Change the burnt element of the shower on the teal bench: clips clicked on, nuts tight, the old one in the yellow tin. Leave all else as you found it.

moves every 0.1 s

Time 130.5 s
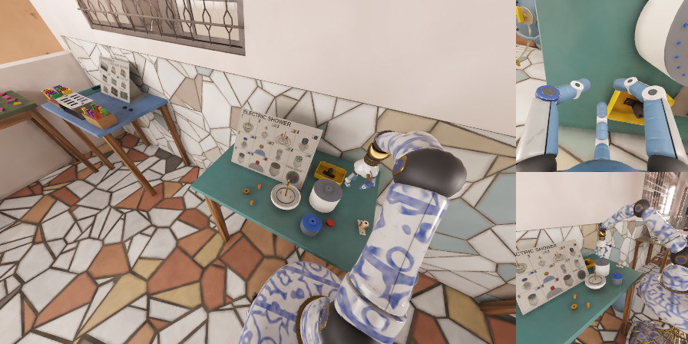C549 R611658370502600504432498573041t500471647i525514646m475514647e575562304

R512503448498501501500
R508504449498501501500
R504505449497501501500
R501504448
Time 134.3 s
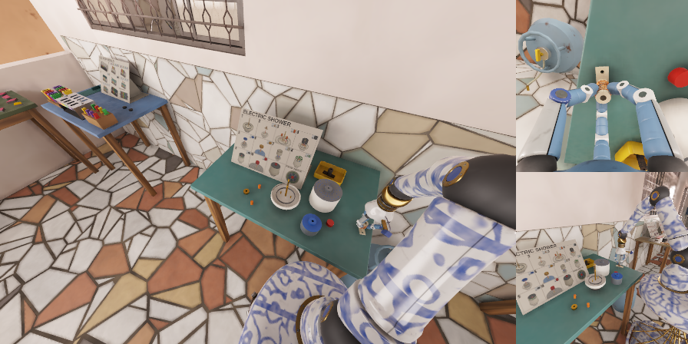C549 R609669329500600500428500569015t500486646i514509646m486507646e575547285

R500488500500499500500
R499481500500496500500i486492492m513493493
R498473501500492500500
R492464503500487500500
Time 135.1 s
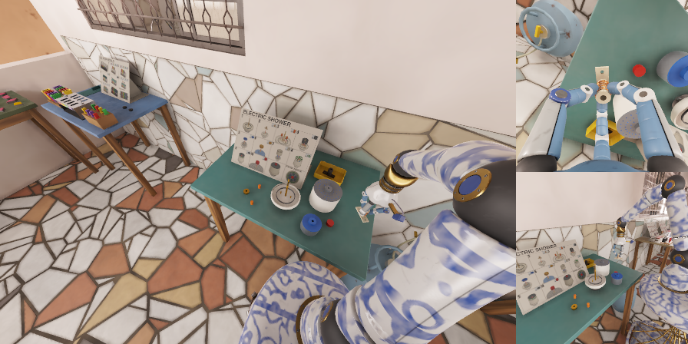C549 R598645333501600500410500544015t500486646i515509646m487508646e563539274

R457479517500482501500
R455482518500482501500m518490489
R455482518500482501500
R455483518500482501500
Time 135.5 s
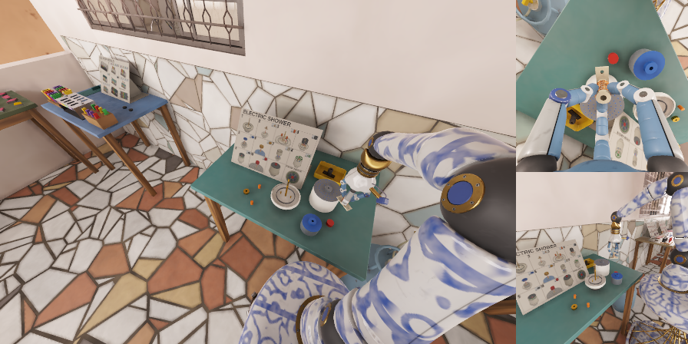C549 R579636341500600500402500519015t500486646i515509646m487508646e556537272

R456483518500483500500t500513493i482490489m516491490
R456483517500483500500t500511495i484491491m514492492
R456482517500483501500t500509495i486492492m512493493
R455482518500482501500
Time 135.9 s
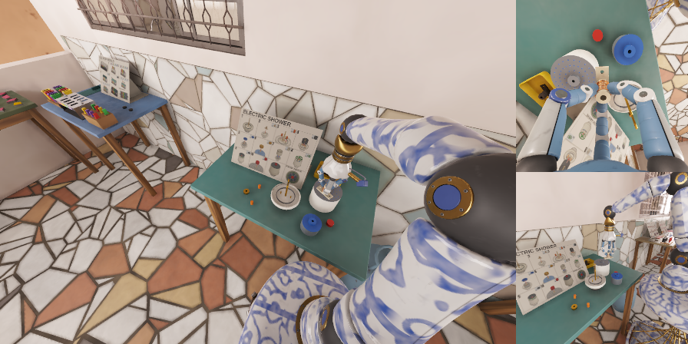C549 R560629349501600500400501493015t500486646i515509646m487508646e552536274

R455483518500482501500t500511495i485491492m514493493
R456484518500483501500t500510495i486492492m513494493
R457485518500483501500t500512495i484491491m515492492
R459490517500484501500t500510495i485492492m513493493
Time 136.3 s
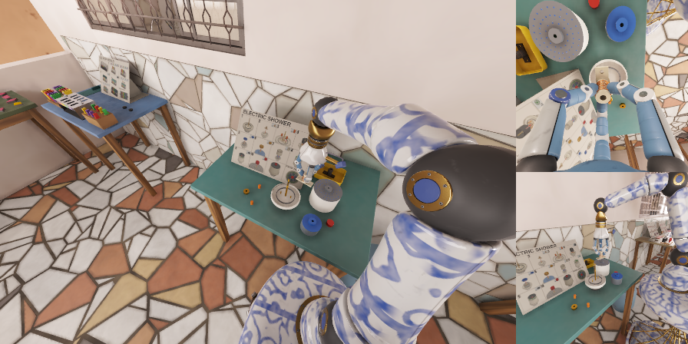C549 R541622357500600500406500467015t500486646i515508646m487508646e550538279

R464498514500486500500t500511495
R475507510500489500500t500510495
R488512505501492501500
R496509501501496501500
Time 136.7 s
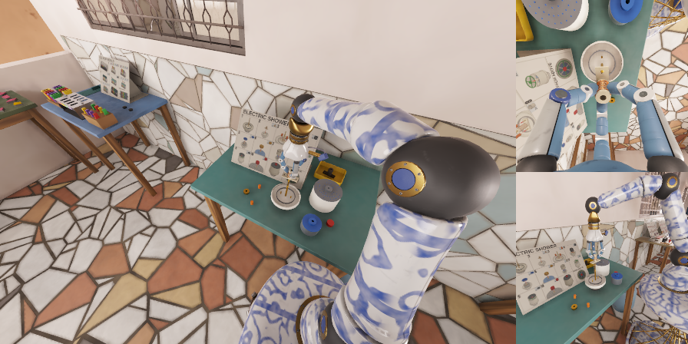C549 R530624362500600500413500451015t500486646i515508646m487508646e549541285

Rt500511494i484492491
R500500500t500510495i485492492
hold
hold
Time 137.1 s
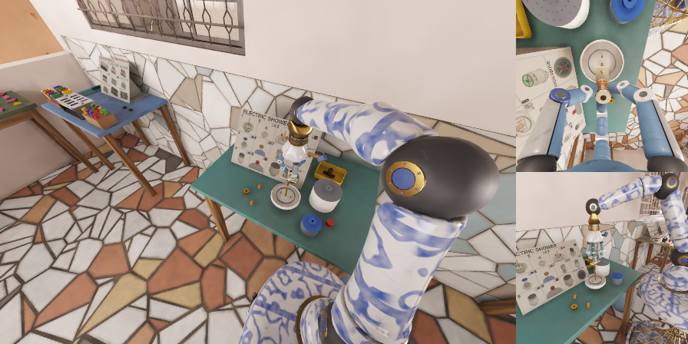C549 R530624362500600500413500451015t500486646i515509646m487508646e549541285

R500501501499502500500
R500503502498504500500
R500507502
R500510500
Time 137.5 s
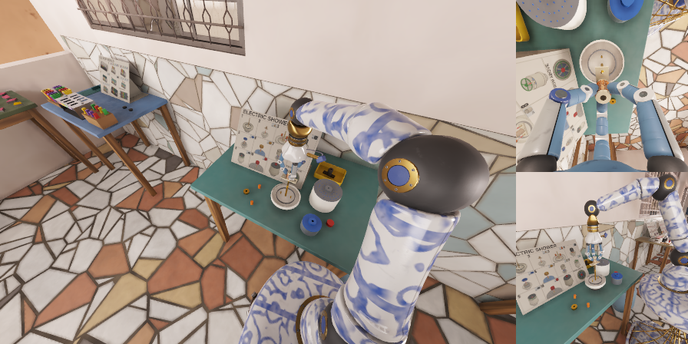C549 R530627362500600498411499454015t500486646i515509646m487508646e549542287

R500511499
R500511500
R500514500
R500517500
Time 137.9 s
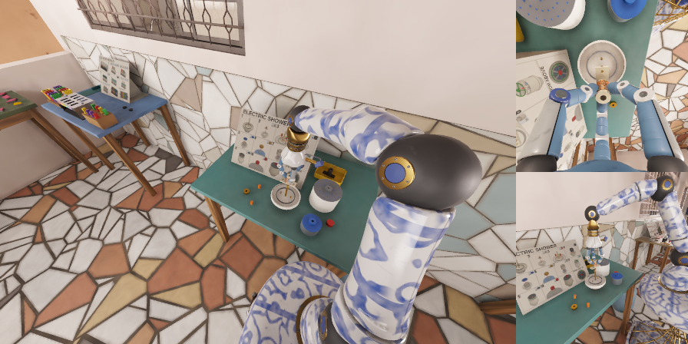C549 R530633362500600498411499454015t500486646i515509646m487508646e549543289

R500522500
R500525500
R500527500t501511495i484491491
R500526500t501512494i482490489m516492491
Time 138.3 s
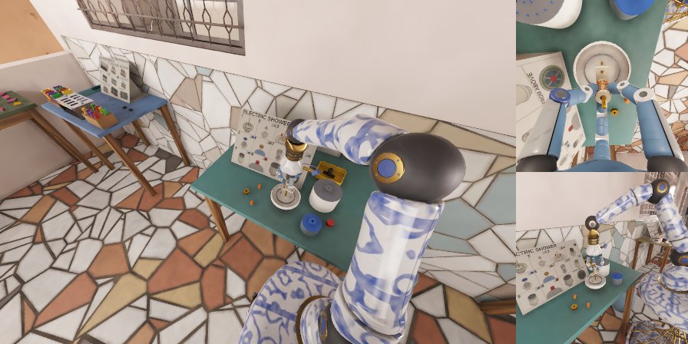C549 R530644362500600498411499454015t500486646i515509646m487508646e550545293

R500523500t501514493i480489488m517491490
R500520500t501514492i479489487m518490489
R500511500t501512494i482490489m515492491
Rt501509496i485492492m512494494
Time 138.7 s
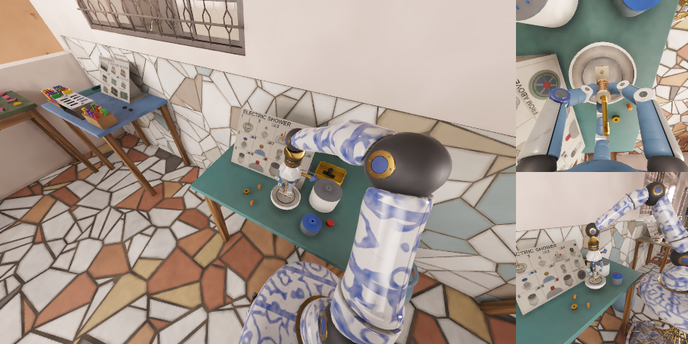C549 R530651362500600498411499454015t500486646i515509646m487508646e550547296

Rt501509496
R500500500t501510496
Rt501510495
R500500500500501500500
R500501500
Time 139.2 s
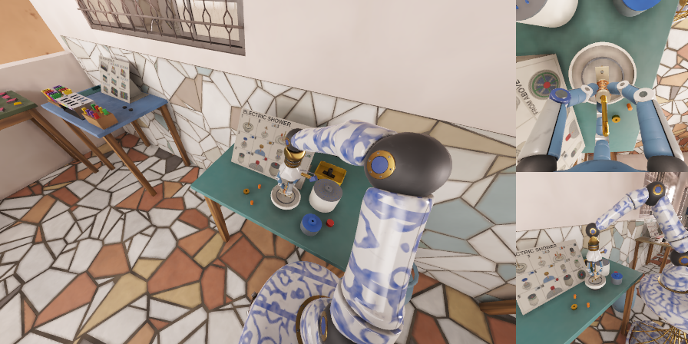C549 R530651362500600498411499454015t500486646i515509646m487508646e550547296

R500503500500501500500
R500505500
R500506500
R500506500
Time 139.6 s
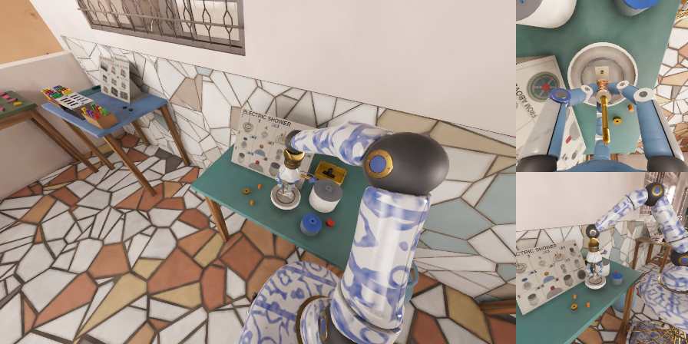C549 R530653362500600498411499455015t500486646i515509646m487508646e550548297

R500506500
R500506500
R500506500
R500506500
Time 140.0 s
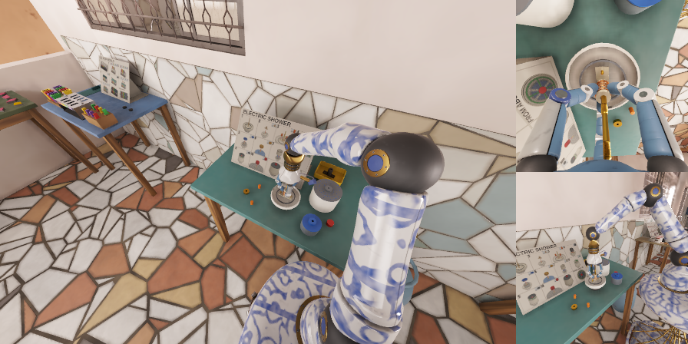C549 R530655362500600498411499455015t500486646i515509646m487508646e551549298

hold
Rt501510495i484491491m514493493
Rt501512494i482490489m516492491
Rt501513493i480489487m517491490
Rt501511495i484491491m514493493
Rt500504499i494497498m505498498
Rt500499500i501500500m499500500
Rt500499500i501501500m499501500
Rt500498500i501501500m498501500
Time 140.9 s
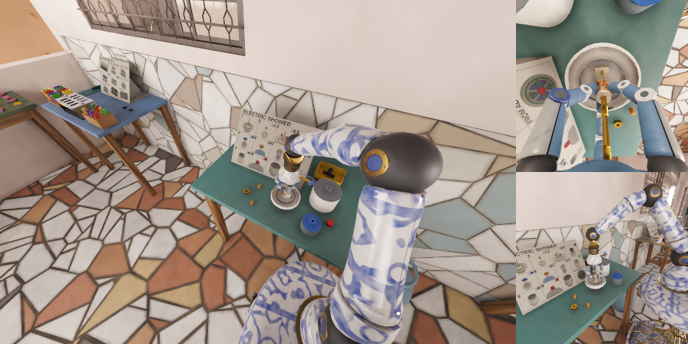C549 R530656362500600498411499455018t500484646i517510646m485508646e551549299

Rt500498500i502501500
Rt500493500i505503500m495503500
Rt500492500i506503500m494503500
Ri503502500m495503500
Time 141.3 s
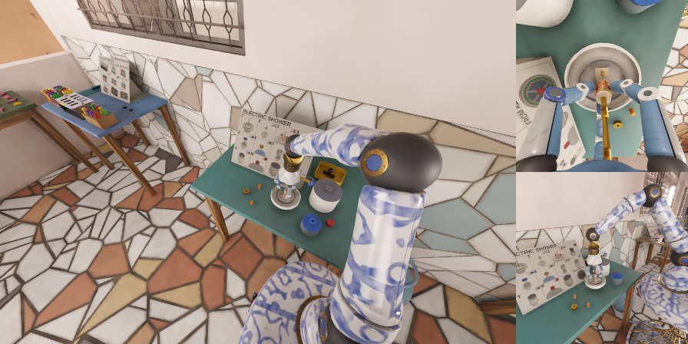C549 R530656362500600498411499455029t500478646i520512646m481511646e551549299

hold
hold
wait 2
R500499500
R500498500
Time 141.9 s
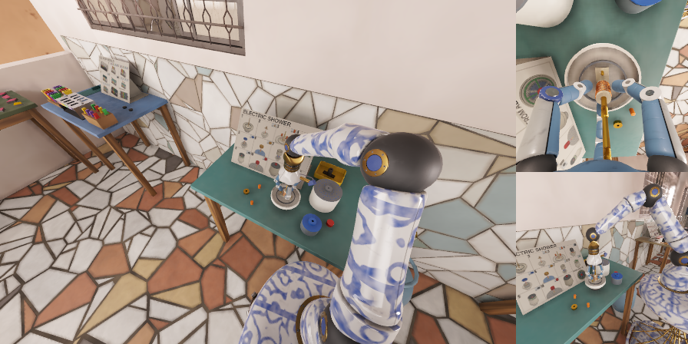C549 R530656362500600498411499455034t500475646i522513646m479512646e551549299

R500494500
R500489500
R500483500
R499479500
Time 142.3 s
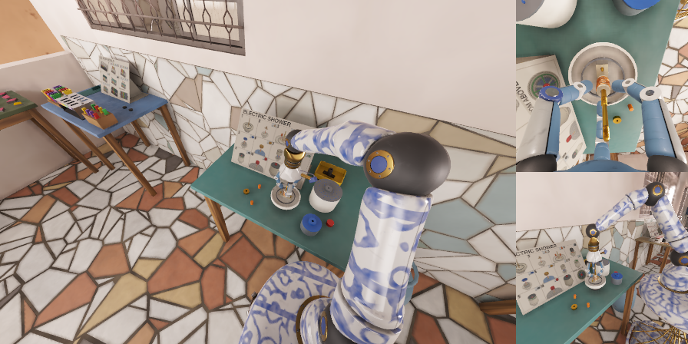C549 R530651362500600498411499455034t500475646i522513646m479512646e550547296

R495480503500502500500
R489483508500505500500
R480495515500507500500
R473506520500508500500
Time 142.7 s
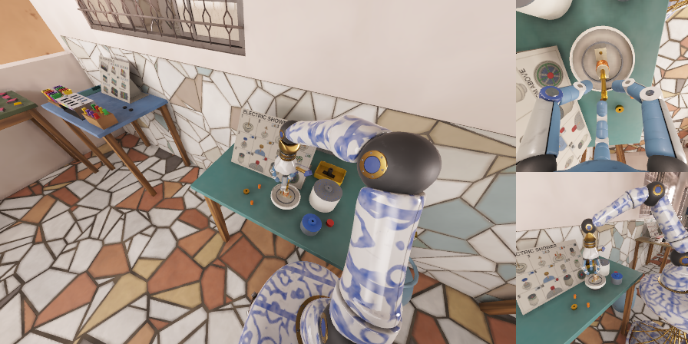C549 R523646367500600498407499462034t500475646i522513646m479512646e548548297

R467515523500509500500
R465520524501510500500
R465523525501510500500
R466525524501510500500
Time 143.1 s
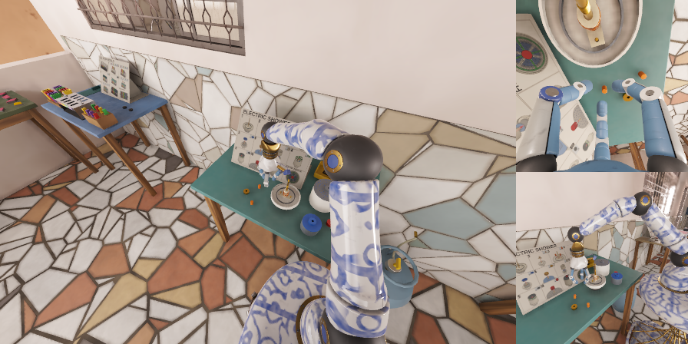C549 R509655377500600498403500476034t500475646i522513646m479512646e540558309

R472527520502510500500
R478527515502509501500
R486524510501506501500
R494518505501504500500
